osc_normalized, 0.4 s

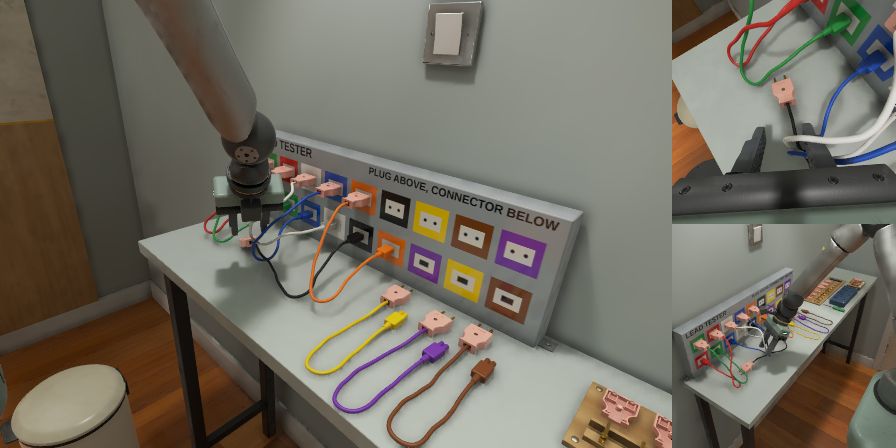R 531 39 85, 25 44 -86, 87 -49 0, 42. Camera 154 -543 403, 66 63 -41, 70 -71 4

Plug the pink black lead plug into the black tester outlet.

[-0.074, -0.121, 0.220, -0.216, 0.111, 0.123, 0.23]
